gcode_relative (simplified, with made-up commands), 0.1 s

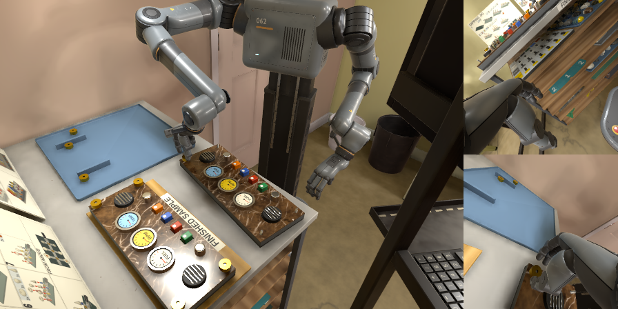R 480 -169 943, -1 1 -100, -58 -82 -1, 34, tips 17 21 123, 26 72 125, 6 72 124, -13 40 67. L 252 251 782, 0 0 -100, -87 50 0, 80, tips 17 2 123, 28 -94 124, 6 -95 125, -17 -96 121. Base. Camera 1131 313 1533, -72 -35 -60, -44 90 1

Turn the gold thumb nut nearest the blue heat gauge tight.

T1 G91 G1 X-0.1 Y0.4 Z0.6 A-0.1 B-0.1 C1.4 S34.5
T2 G91 G1 X0.0 Y0.0 Z0.0 A0.0 B0.0 C0.0 S80.2
